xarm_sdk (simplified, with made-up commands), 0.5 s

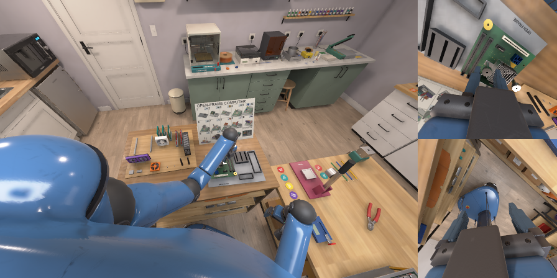R 300 -240 955, 0 0 -100, -26 -97 0, 94. L 545 76 954, 0 0 -100, -75 66 0, 32. Base. Head 20 52. Camera 101 26 1703, 58 21 -79, 34 -94 0
right.set_servo_cartesian([300.0, -239.8, 955.4, 179.8, 0.0, -15.2])
right.set_gripper_position(850)
left.set_servo_cartesian([545.2, 75.5, 953.8, 180.0, 0.0, -131.5])
left.set_gripper_position(287)
base.move(0.0, 0.0, 0.0)
head.move(20.0, 52.1)

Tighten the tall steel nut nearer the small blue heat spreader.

right.set_servo_cartesian([299.9, -239.7, 955.5, 179.8, 0.0, -15.2])
left.set_servo_cartesian([531.6, 103.5, 977.0, 180.1, 0.0, -98.6])
left.set_gripper_position(314)
base.move(-0.1, -0.1, 0.0)
head.move(19.9, 52.1)
